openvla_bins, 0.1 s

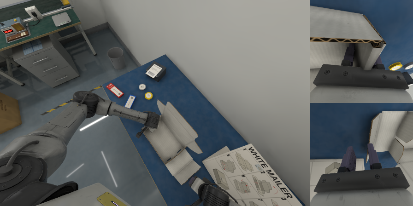R 199 400 605, -11 29 95, -74 -66 12, 30. L -34 142 813, -11 28 95, -57 -80 17, 30. Base. Camera 820, 0 -43 -90

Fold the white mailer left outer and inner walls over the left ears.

131 135 132 128 131 139 82 128 128 128 128 128 128 80 128 128 128
